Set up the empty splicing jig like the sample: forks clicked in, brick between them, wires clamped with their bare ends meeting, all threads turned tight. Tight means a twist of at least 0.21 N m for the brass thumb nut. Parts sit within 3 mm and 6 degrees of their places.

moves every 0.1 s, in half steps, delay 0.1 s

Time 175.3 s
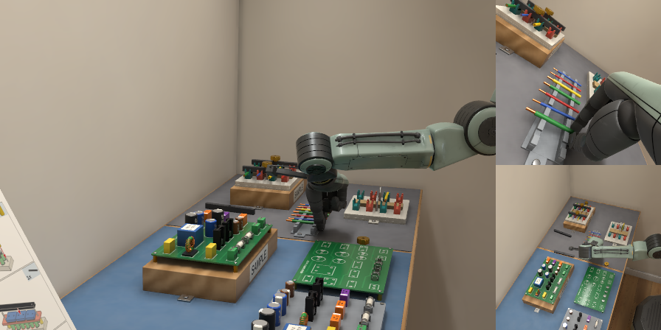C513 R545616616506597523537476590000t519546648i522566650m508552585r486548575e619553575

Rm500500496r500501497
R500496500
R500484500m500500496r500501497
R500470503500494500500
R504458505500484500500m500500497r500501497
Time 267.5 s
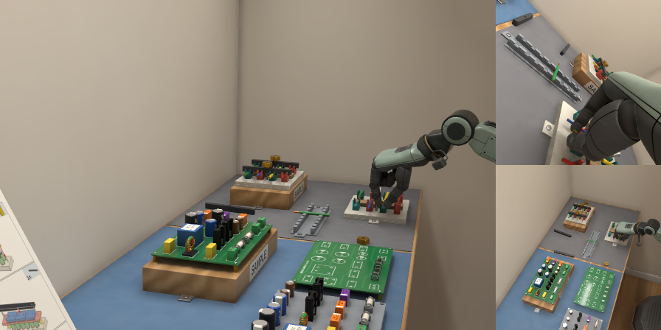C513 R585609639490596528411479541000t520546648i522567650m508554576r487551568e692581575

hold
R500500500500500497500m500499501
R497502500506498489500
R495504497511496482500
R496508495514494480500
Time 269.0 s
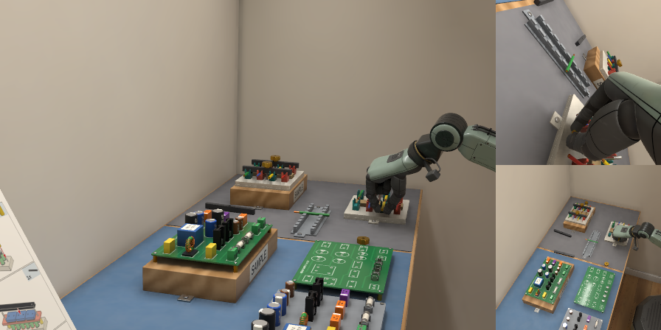C513 R585613639505592538407490536000t520545649i522567650m508553577r487551569e688581577

R500502500t500502500i500499500
Rt500499500i500501500
R500498500
Rt500499500i500501500
R500496500t500499500i500501500
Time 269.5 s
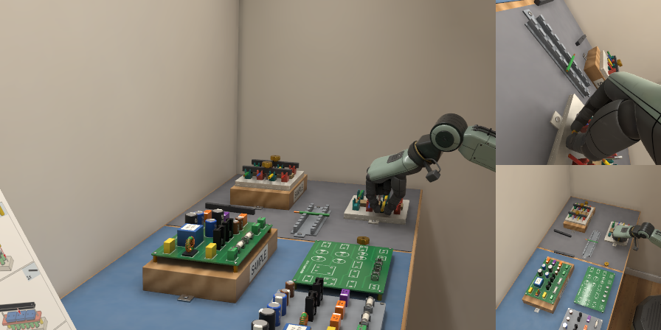C513 R585613639505592538407490536000t520544649i522568650m508553577r487551569e688581577

R500486500t500497500i499503500
R500474500t500496500i499504500
R500468500t500496500m500500502r500499503
R498468501m500498505r500498506
R498480501i500502500m500499509r500499506
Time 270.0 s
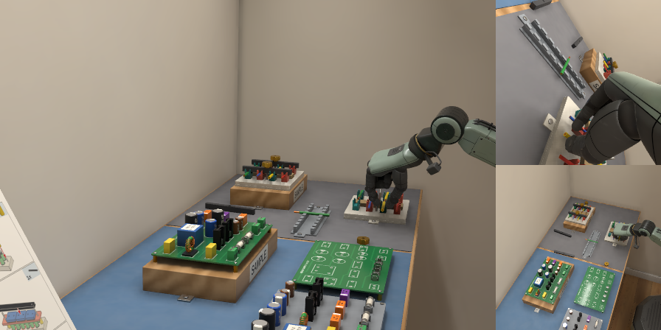C513 R585608639504592538407490536004t520540649i521572650m508553578r487551569e687581577

R500494500r500499506
Rm500500505r500499505
Rm500500503r500499504
R500498500500498500500t500501500i500499500m500500503r500499503
R500492500500496500500t500504499i500498499r500500501
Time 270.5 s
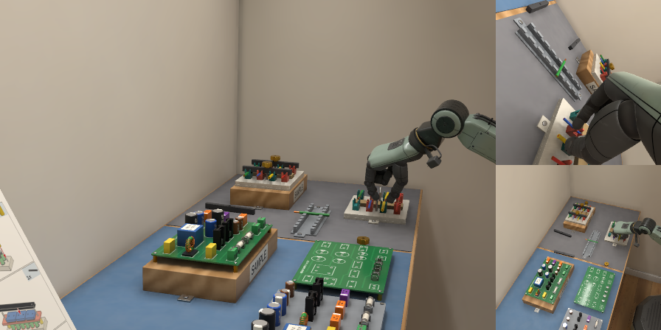C513 R584606639505592538407490536005t520539649i521574650m508552587r487549578e686581578

R500486500500492500500t501508498i501493498m500501499r500500498
R497480500497482500500t500501500i499500500m500501501r500500501
R493478498496472498500t500504499i500497500m500500499r500500499
R487478498496468498500t500507498i501494498m500500497r500501497
R480482499496466498500t500497501i500501501m500500501r500500501
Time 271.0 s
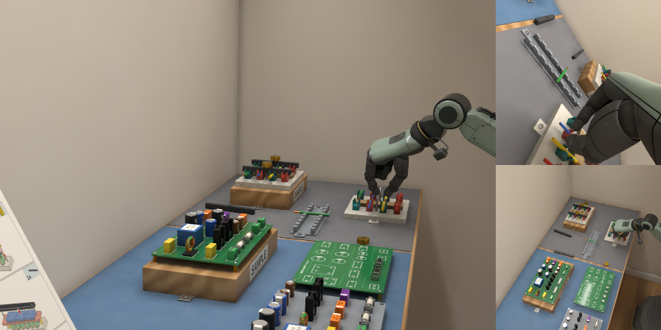C513 R583601639499593537402491520000t520544648i521570649m508553589r487548579e684581579

R477488498497468497500
R477494498499472498500
R482496497497478500500
R486498499497482500500
R482500497497478500500
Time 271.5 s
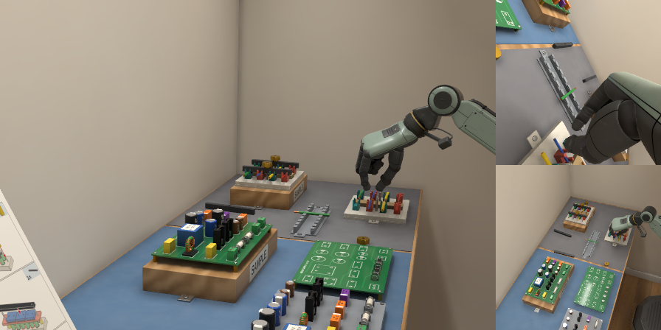C513 R577598638491594533400493493002t520541649i521572650m508553590r487548580e678580584

R479500497497474497500
R475500498497470497500
R470500496497466497500
R470500496497464497500
R470500496497464497500
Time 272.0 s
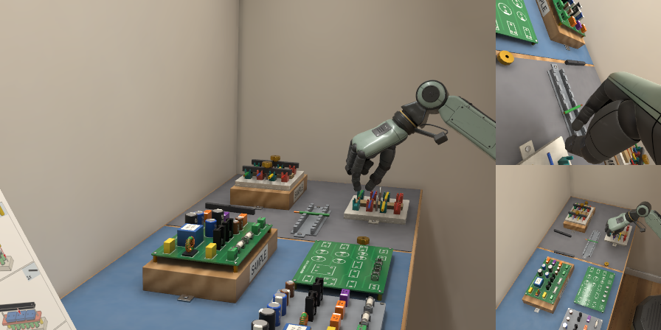C513 R571599637485595529405494469003t520541649i521572650m508553590r487548580e671579589

R470498496497466497500
R472498498497468497500
R477500498497474497500
R483500499499480498500
R485500497499480498500
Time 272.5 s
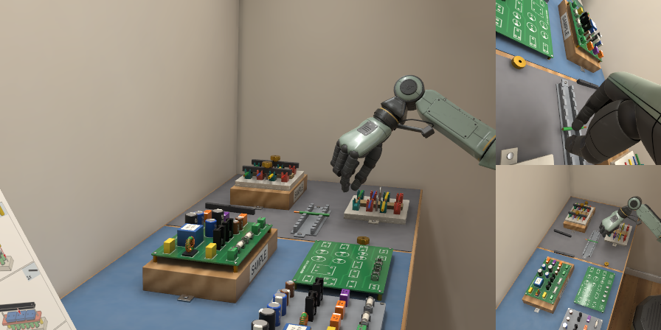C513 R563599636480596521419496442003t520541649i521572650m508553590r487548580e660575598

R482500497500478497500
R477504498499472496500
R475510498499468496500
R475516498499466496500
R479520497500464497500
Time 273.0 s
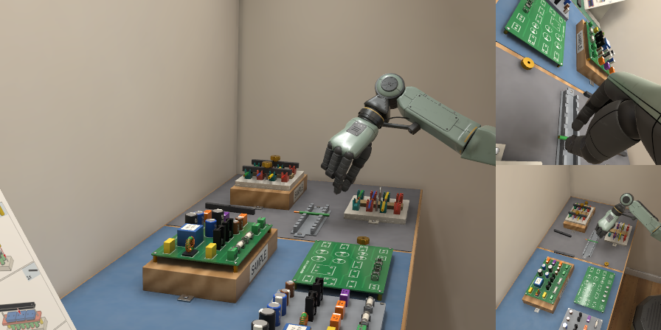C513 R557600635478596516436498423003t520541649i521572650m508553590r487548580e651570604

R486520499500468497500
R494522500500472497500
R497520500500480497500
R499518498500490500500
R500510500
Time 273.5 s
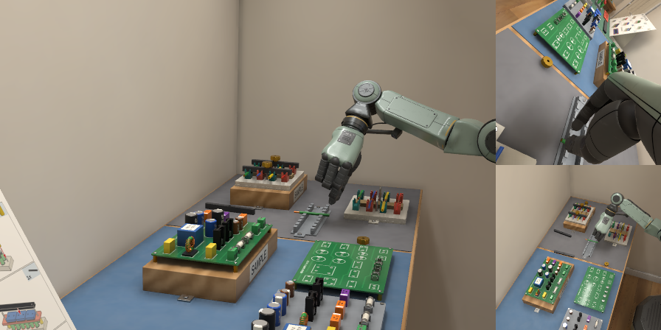C513 R554606635478597510460500408003t520541649i521572650m508553590r487548580e643564610

R501504502500500500500
R500500500
hold
R500502500
R494518502
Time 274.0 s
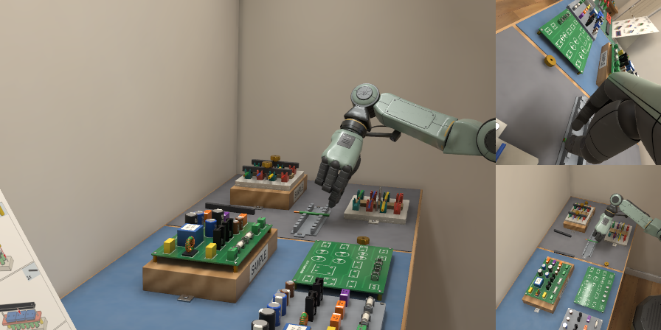C513 R554607635477597509461500408003t520541649i521572650m508553590r487548580e643564610

R487534503
R484540503
R487536503
R493520504
R498504501
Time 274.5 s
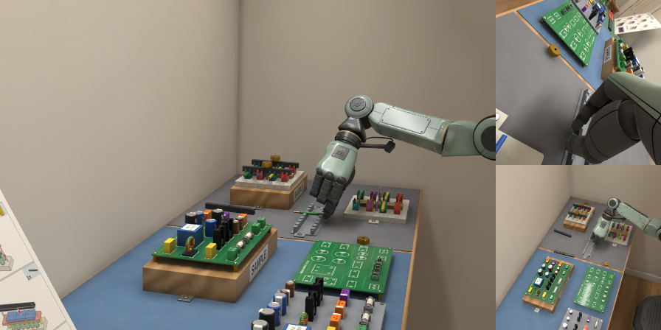C513 R551616635478597509461500408003t520541649i521572650m508553590r487548580e641563611

hold
hold
Rt499503500i500498500
Rt500506500i501494500
hold
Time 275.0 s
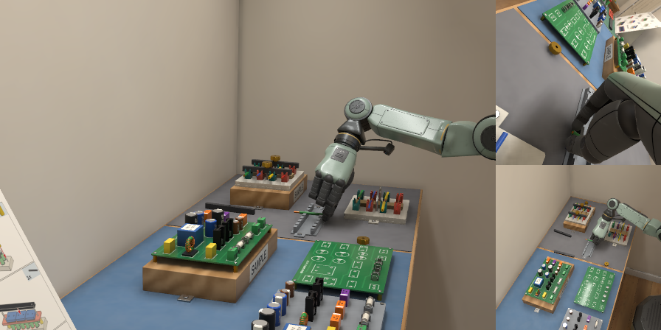C513 R551616635477597509461500408001t520542649i521571651m508553590r487548580e641563611

R500500500t500506500i501494500
Rt500503499i500496499
Rt501508497i501491497m500500498r500500498
Rt501513495i502486495m500499496r500500496
Rt502515494i503486494
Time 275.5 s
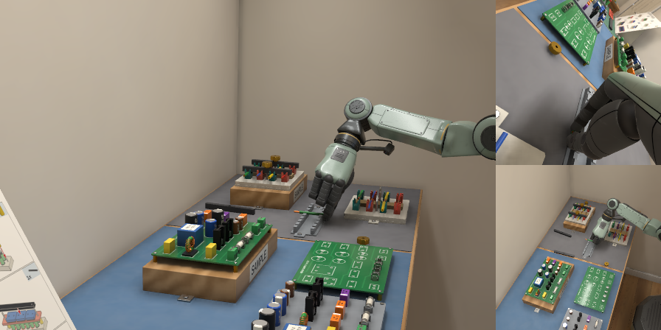C513 R551616635477597509461500408000t519546649i522567651m508553588r487548578e641563611

Rt502515495i503485495m500500496r500500496
R500498500m500500496r500500497
R500488500i502485495m500500496r500500497
R500480500500502500500m500500496r500500497
R500478500500514500500
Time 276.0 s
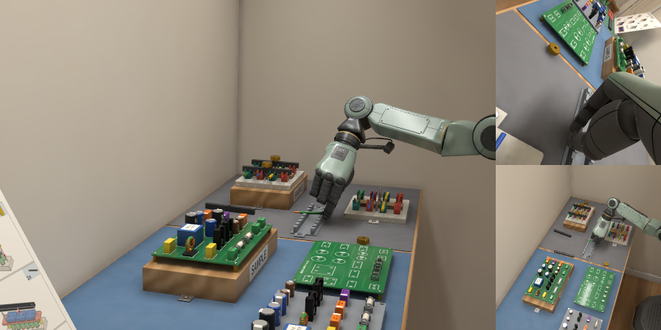C513 R551614636477597509461500408000t520546648i523566651m508552582r487548574e641563611

R502480499500526500500m500500496r500501497
R503482497500532500500
R506482500500536500500m500500497r500501497
R507482502500538500500
R510484505500538500500m500501498r500501498
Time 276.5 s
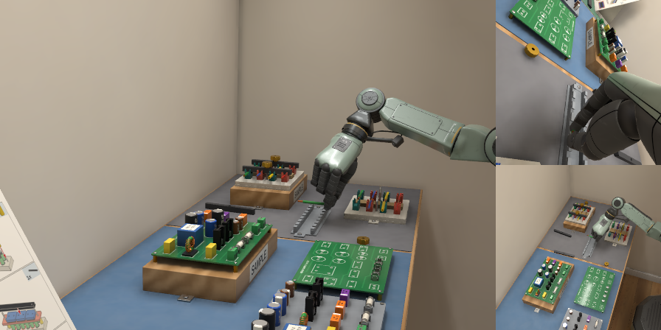C513 R552609636481597515437500422000t520546648i523566651m508552577r487550569e646567607

R512486505500536500500
R514490507500536500500
R514492507500536500500m500501499r500502499
R517494507501536502500
R517496507501536502500
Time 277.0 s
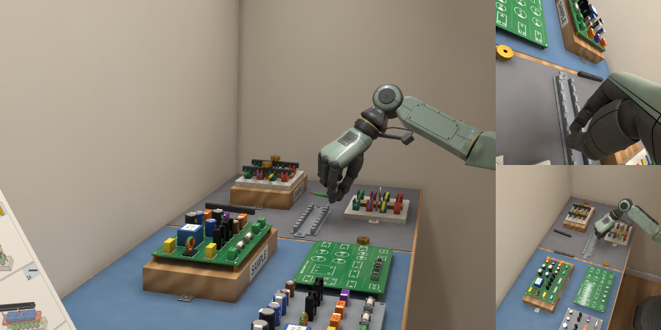C513 R555606638488597520414500449000t520546648i523566651m508554576r487551568e654572601

R515498508500534500500
R511498506500528500500
R510500505502522499500
R510500505502522499500
R512500505500526500500
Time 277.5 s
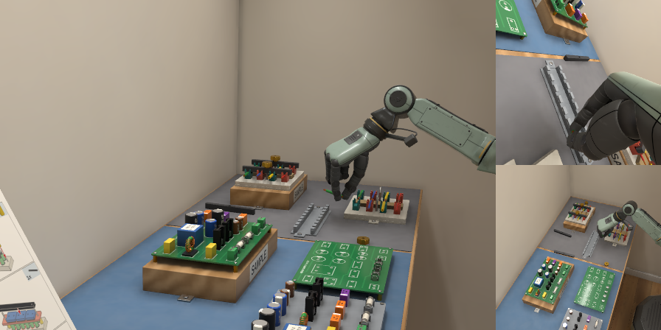C513 R560605640495597523403500478000t520546648i523566651m508554575r487552567e660576595

R515500505500530500500
R517500507500534500500
R516500510501534502500
R512500508501530502500
R510500505502522499500t503514495
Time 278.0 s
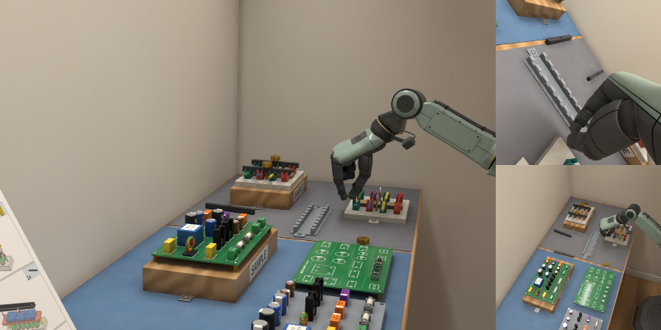C513 R564605642501597524400499508000t520546648i523566651m508554575r487552567e664577591

R508500503502518499500
R510502505500522500500
R511504506500528500500
R511506506502530499500
R510510505502528499500
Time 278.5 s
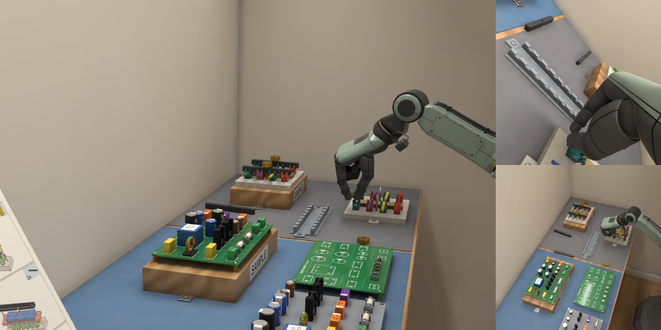C513 R567606644507597523405499531000t520546648i523566651m508554575r487552567e665578589

R505514503500520500500
R501512502500512500500
R500508500
hold
hold
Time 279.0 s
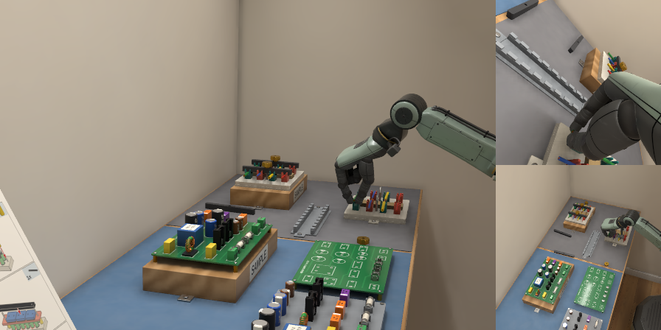C513 R568609644510597522409500541000t520546648i523566651m508554575r487552567e666578588

hold
R502506499504498499500
R502512499509496498500
R502514499
R502510499
R500510500
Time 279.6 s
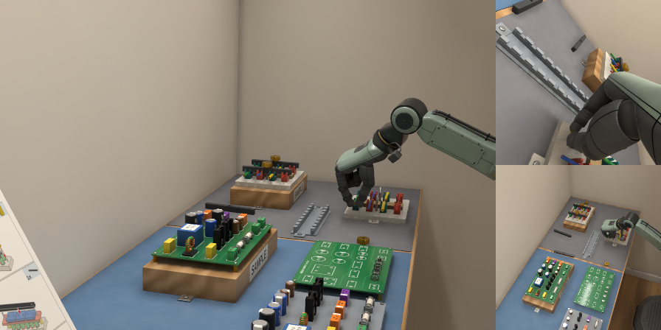C513 R568611644510596526408499540000t520546648i523566651m508554575r487552567e667578587

R500510500
R500506500
Rt504514496i502485494
hold
hold
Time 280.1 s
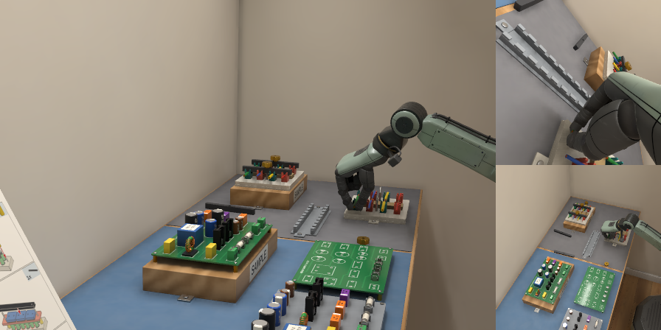C513 R568613644510596526408499540000t520546648i523566651m508554575r487552567e667579587

R500502500t501507498i500492498
Rt500500499i500500501
Ri500501500
R500498500t500499499
Rt500499500i500500499
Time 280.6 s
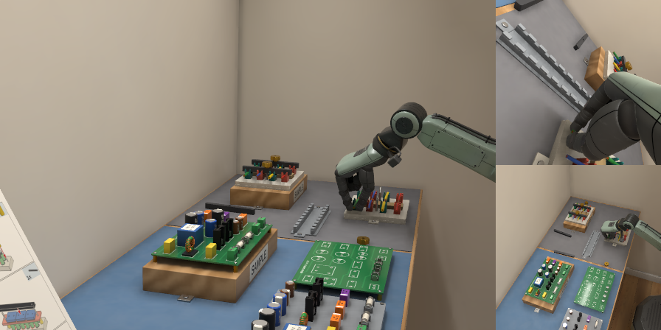C513 R568613644510596526408499540000t520545648i523568652m508554575r487552567e667579587

R500494500t500499500i500501499
R500484500t500495500i499505499m500500501r500500501
R500474500t500494500i499508499m500500502r500498505
R500468500i499506500m500499508r500499506
R500468500t500498500i499502500m500497508r500499506
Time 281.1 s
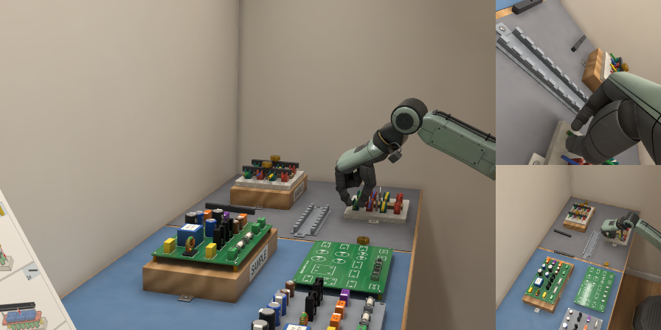C513 R568610644510596526408499540004t520541648i522572650m508554576r487552569e667578587

R500480500m500499509r500499506
Rm500501505r500498505
Rm499502504r500498505
Rm499500503
Rt500497500i500502500m500500502
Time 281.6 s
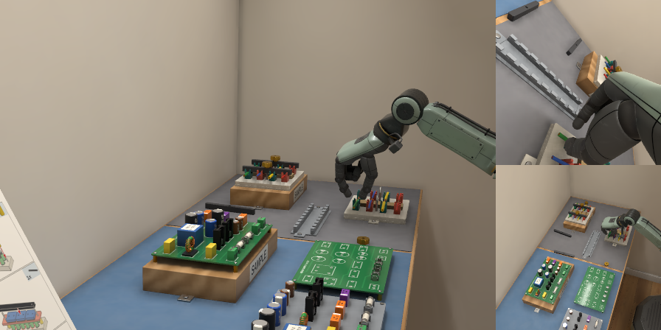C513 R568605644510596526408499540006t520538648i521574650m508553587r487549579e665578588

R500492500500502500500m500499502
R499482498498506501500m500500501
R492474491497516503500
R486472483497524503500
R482478479497524503500
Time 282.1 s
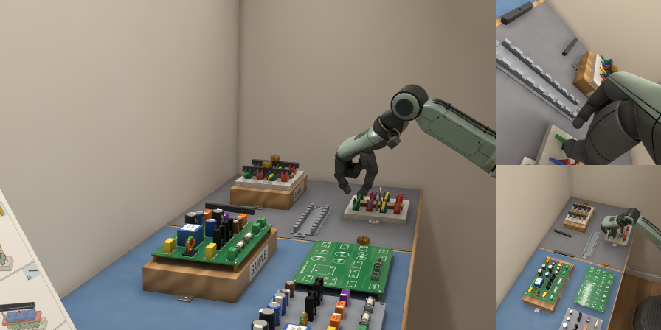C513 R568602643511596524411498545010t520536648i521576650m508553590r487548579e664578588

R482490476496520501500
R483496478497518503500
R483498478497518503500
R478500471497524503500
R470500462495530504500
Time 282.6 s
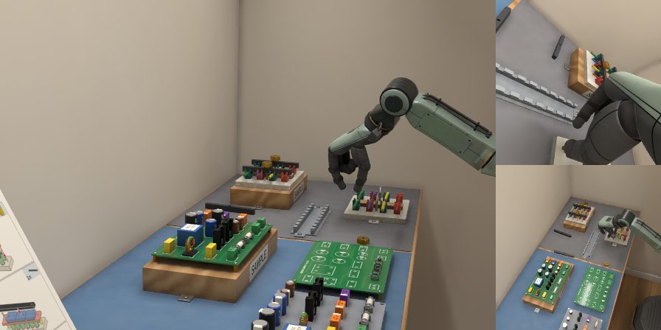C513 R563599637513597519422498562010t520535648i521576650m508553590r487548579e658576587

R466500458495534504500
R467500459497532505500
R474500467498526504500
R482500476498520504500
R486502481497516503500
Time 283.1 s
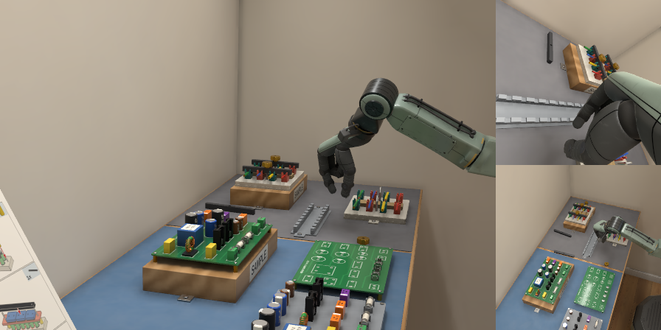C513 R554599626513598512445497583010t520535648i521576650m508553590r487548579e647572583

R487506482498516501500
R488514486500516503500
R492518491500514503500
R497512497498508501500
R500504500
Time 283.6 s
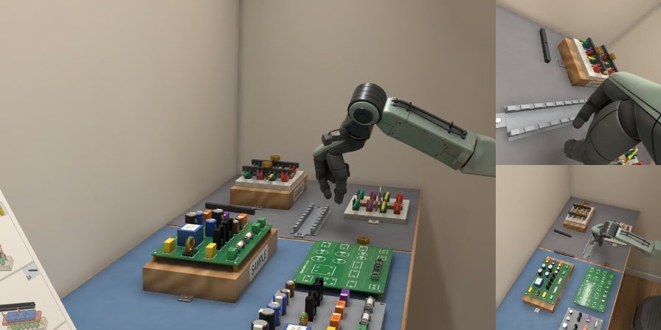C513 R551602622512599509457497590010t520535648i521576650m508553590r487548579e643570582

hold
hold
B503500500
B513500500
B527500500
